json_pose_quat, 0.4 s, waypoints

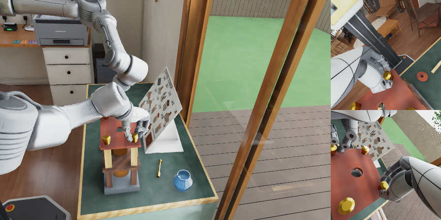R 606 -180 286, 0 0 -100, 81 59 0, 22, tips 15 29 134, 27 68 136, 7 67 135, -11 47 60. L 511 -36 285, 0 0 -100, 98 -20 0, 22, tips 15 -30 133, 26 -69 135, 6 -68 135, -11 -46 60. Base. Camera 518 -844 866, 23 79 -57, 97 -21 9
{"right": {"position": [0.606, -0.180, 0.286], "rotation": [0.000, -0.455, -0.890, 0.000], "gripper": 0.022, "thumb": [0.015, 0.029, 0.134], "index": [0.027, 0.068, 0.136], "middle": [0.007, 0.067, 0.135], "ring": [-0.011, 0.047, 0.060]}, "left": {"position": [0.511, -0.036, 0.285], "rotation": [0.002, 0.775, 0.631, 0.000], "gripper": 0.022, "thumb": [0.015, -0.030, 0.133], "index": [0.026, -0.069, 0.135], "middle": [0.006, -0.068, 0.135], "ring": [-0.011, -0.046, 0.060]}, "base": [0.000, 0.000, 0.000]}

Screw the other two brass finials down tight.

{"right": {"rotation": [-0.001, -0.354, -0.935, -0.002], "gripper": 0.033, "thumb": [0.014, 0.024, 0.134], "index": [0.026, 0.075, 0.136], "middle": [0.007, 0.075, 0.135], "ring": [-0.011, 0.045, 0.063]}, "left": {"position": [0.511, -0.036, 0.287], "rotation": [-0.001, 0.705, 0.709, 0.000], "gripper": 0.029, "thumb": [0.015, -0.027, 0.134], "index": [0.027, -0.073, 0.135], "middle": [0.007, -0.071, 0.135]}}
